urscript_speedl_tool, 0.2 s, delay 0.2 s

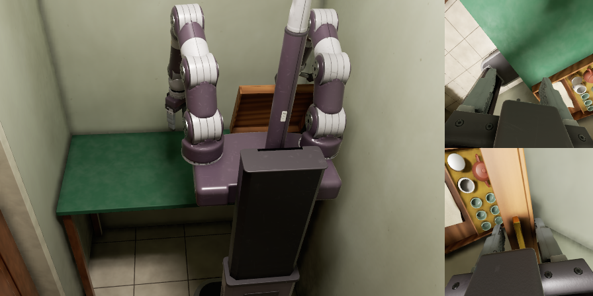R 305 956 1477, -6 87 49, -10 -50 86, 49. L -111 986 1269, 0 100 1, 61 -1 79, 70. Base. Camera 1350, 4 66 75, 100 -6 0

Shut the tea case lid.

speedl(in_tool([-0.001, -0.106, -0.012, 0.00, 0.00, 0.00]), a=5) # right
rq_move(113) # right
speedl(in_tool([0.000, 0.000, 0.000, 0.00, 0.00, 0.00]), a=5) # left
rq_move(66) # left
set_base([0.000, 0.000, 0.00])
